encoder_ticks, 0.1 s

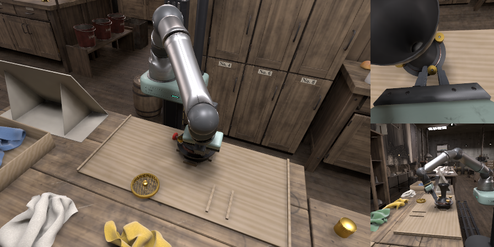R joints -27 55 14 64 3 85 32, 492 361 90, -45 -4 -89, -8 100 0, 24. Torso joints 538. Camera 1011 462 610, -74 -24 -62, -36 93 6
1744,2676,2206,2777,2077,3013,2407,24,538

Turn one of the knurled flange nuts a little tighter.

1764,2644,2192,2838,2151,2940,2529,16,538
